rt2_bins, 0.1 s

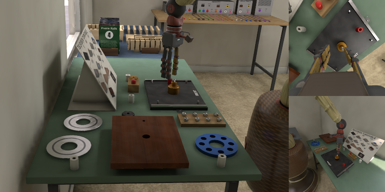R 546 -190 117, 1 -1 -100, -38 -92 1, 53. Base. Camera 302 1187 577, 23 -89 -38, -96 -27 4

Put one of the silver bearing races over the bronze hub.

0 137 144 128 128 128 129 156 128 128 128
